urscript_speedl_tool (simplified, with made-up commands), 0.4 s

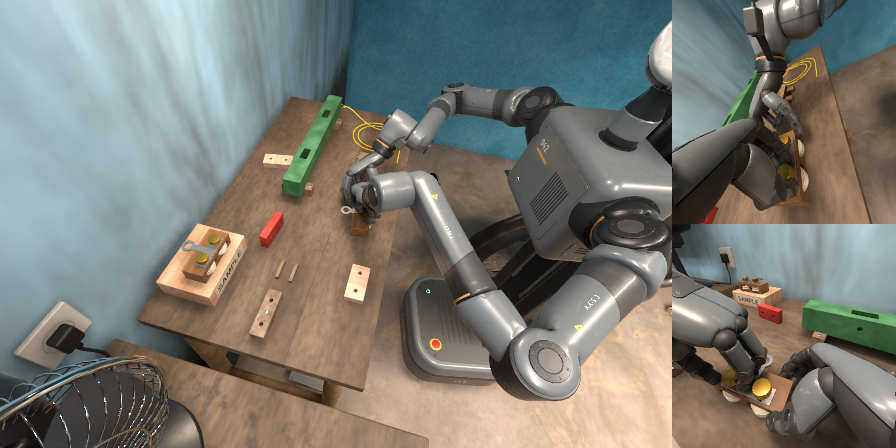R 114 645 605, 10 82 -57, -99 15 3, 43, tips 17 17 124, 26 76 125, 6 76 125, -14 43 56. L 120 618 527, 0 100 0, 25 0 -97, 24, tips 18 -28 123, 25 -68 125, 6 -68 124, -13 -40 59. Base. Camera 674, 5 78 62, 100 -6 0

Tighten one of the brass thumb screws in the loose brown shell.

right: speedl(in_tool([0.000, 0.000, 0.000, 0.00, 0.00, 0.00]), a=5)
right: rq_move(180)
right: set_thumb([0.000, 0.000, 0.000])
right: set_index([0.000, 0.000, 0.000])
right: set_middle([0.000, 0.000, 0.000])
right: set_ring([0.000, 0.000, 0.000])
left: speedl(in_tool([-0.003, -0.006, 0.000, -0.01, -0.02, -0.41]), a=5)
left: rq_move(184)
left: set_thumb([0.000, 0.002, 0.002])
left: set_index([0.001, -0.002, 0.000])
left: set_middle([0.000, 0.001, 0.003])
left: set_ring([0.000, 0.000, 0.015])
set_base([0.000, 0.000, 0.000])
